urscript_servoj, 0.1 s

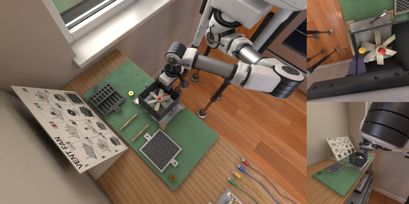R joints -69 108 76 136 71 87 20, 567 -9 921, 5 4 -100, 100 3 5, 2. Torso joints 551. Base. Camera 896 201 1625, -29 -27 -92, -71 70 2
servoj([-1.2081, 1.8875, 1.3210, 2.3748, 1.2392, 1.5267, 0.3464])
rq_move(249)
set_torso([0.551])
set_base([0.000, 0.000, 0.0000])

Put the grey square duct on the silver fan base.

servoj([-1.2284, 1.8648, 1.3181, 2.3774, 1.2385, 1.5153, 0.3628])
rq_move(255)
set_base([0.000, 0.000, -0.0001])
